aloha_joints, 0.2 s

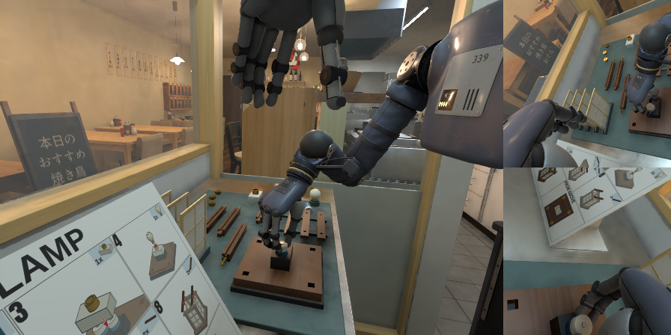R joints 22 15 -48 114 18 -80 18, 437 22 93, -1 1 -100, 78 63 0, 17, tips 15 30 124, 24 62 125, 6 62 125, -10 43 56, -22 41 51. L joints 62 59 -31 116 98 -90 -9, 451 230 387, 0 0 -100, -50 87 0, 96, tips 15 12 123, 21 -106 124, 4 -106 125, -13 -107 122, -28 -104 102. Torso joints 765. Base. Camera 482 520 380, 4 -97 -24, -100 -5 2
[1.078, 1.035, -0.541, 2.019, 1.704, -1.573, -0.148, 1.00, 0.015, 0.012, 0.123, 0.021, -0.106, 0.124, 0.004, -0.106, 0.125, -0.013, -0.107, 0.122, -0.028, -0.104, 0.102, 0.389, 0.261, -0.846, 1.984, 0.319, -1.392, 0.310, 0.18, 0.015, 0.030, 0.124, 0.024, 0.062, 0.125, 0.006, 0.062, 0.125, -0.010, 0.043, 0.056, -0.022, 0.041, 0.051, 0.765, 0.000, 0.000, 0.000]

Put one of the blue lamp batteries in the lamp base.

[1.078, 1.034, -0.542, 2.018, 1.704, -1.573, -0.149, 1.00, 0.015, 0.012, 0.123, 0.021, -0.106, 0.124, 0.004, -0.106, 0.125, -0.013, -0.107, 0.122, -0.028, -0.104, 0.102, 0.385, 0.263, -0.847, 1.979, 0.316, -1.381, 0.309, 0.03, 0.015, 0.036, 0.122, 0.023, 0.059, 0.124, 0.005, 0.059, 0.124, -0.011, 0.042, 0.056, -0.021, 0.041, 0.052, 0.765, 0.000, 0.000, 0.000]
